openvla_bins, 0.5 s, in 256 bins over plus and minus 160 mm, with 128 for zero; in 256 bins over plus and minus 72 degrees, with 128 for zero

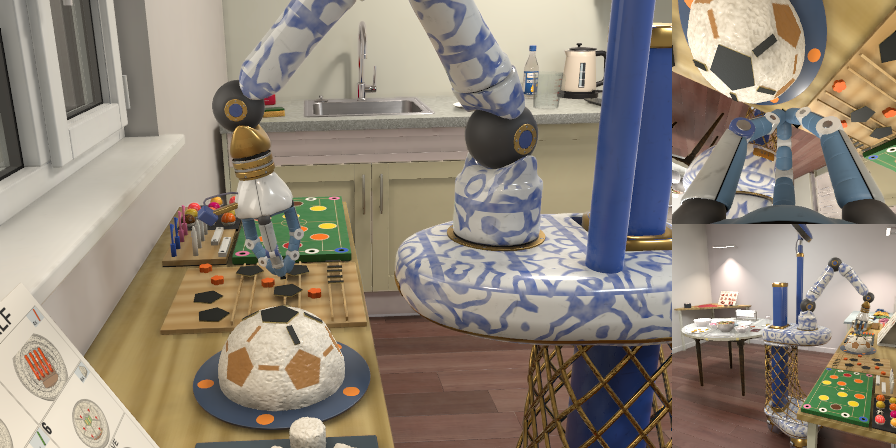R -87 64 1032, 21 92 32, -3 -32 95, 0, tips 0 -6 147, 8 5 147, -8 5 148. Base. Camera 536, -2 -95 -31

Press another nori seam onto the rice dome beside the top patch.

103 155 62 136 182 160 0 128 128 128 128 128 128 128 128 128 128 128 128
